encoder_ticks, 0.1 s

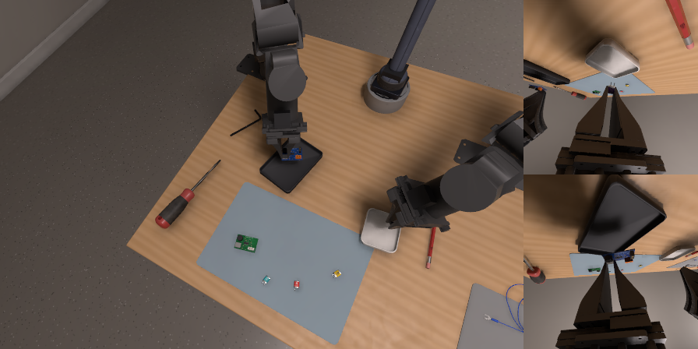R joints 40 -17 137 23 94 7, 294 -116 63, 51 33 -80, -53 85 1, 11. L joints 26 -15 137 19 76 -16, 324 137 65, 44 -48 -76, 74 68 0, 10. Camera 569 61 625, -33 -30 -89, -54 84 -9
2499,1858,3610,2304,3119,2126,11,2349,1873,3611,2265,2918,1864,10

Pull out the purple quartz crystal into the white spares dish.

2499,1858,3610,2304,3119,2126,1,2359,1897,3625,2235,2929,1868,6
